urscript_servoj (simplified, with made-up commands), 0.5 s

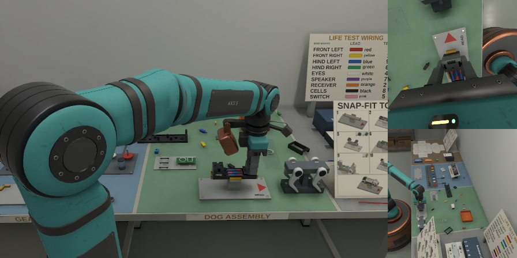R joints 25 -7 114 0 73 -132, 527 -215 93, 0 0 -100, -95 -30 0, 41. Camera -208 -238 616, 84 24 -48, 27 -96 0
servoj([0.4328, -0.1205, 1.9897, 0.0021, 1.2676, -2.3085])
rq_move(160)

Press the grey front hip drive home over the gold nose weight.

servoj([0.4326, -0.1151, 2.0090, 0.0021, 1.2433, -2.3083])
rq_move(183)
